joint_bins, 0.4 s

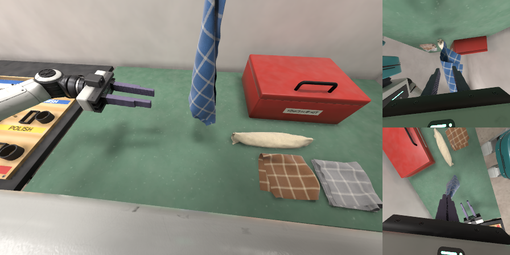R joints 137 2 -93 53 121 -110 -1, 460 -16 1247, 18 0 -98, -82 55 -15, 2. L joints 51 72 -61 99 159 -60 -92, 441 168 987, 7 -98 -18, 100 7 0, 39. Torso joints 310. Base. Head 6 54. Camera 142 7 1268, 58 6 -81, 10 -99 0

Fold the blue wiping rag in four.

125 129 135 130 122 125 86 0 120 124 137 127 125 126 129 79 129 128 128 128 128 128
